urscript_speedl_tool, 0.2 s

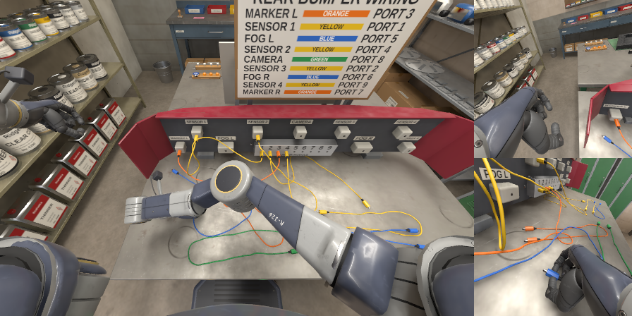R -164 638 269, -3 93 38, 100 0 8, 2, tips 17 34 106, 18 57 108, 6 46 62, -10 43 55, -22 42 50. L -444 332 364, 33 93 19, 50 0 -87, 15, tips 18 -26 106, 17 -69 107, 6 -44 74, -10 -41 66, -22 -40 59. Base. Head 0 52. Camera 1436, 0 79 61, 100 0 0

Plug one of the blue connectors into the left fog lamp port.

speedl(in_tool([0.000, 0.000, 0.000, 0.00, 0.00, 0.00]), a=5) # right
rq_move(255) # right
set_thumb([-0.006, -0.025, 0.012]) # right
set_index([-0.005, 0.029, 0.019]) # right
set_middle([0.000, 0.000, 0.000]) # right
set_ring([0.000, 0.000, 0.000]) # right
set_little([0.000, 0.000, 0.000]) # right
speedl(in_tool([0.000, 0.000, 0.000, 0.00, 0.00, 0.00]), a=5) # left
rq_move(215) # left
set_thumb([0.000, 0.000, 0.000]) # left
set_index([0.000, 0.000, 0.000]) # left
set_middle([0.000, 0.000, 0.000]) # left
set_ring([0.000, 0.000, 0.000]) # left
set_little([0.000, 0.000, 0.000]) # left
set_base([0.000, 0.000, 0.00])
set_head([0.00, 0.00])
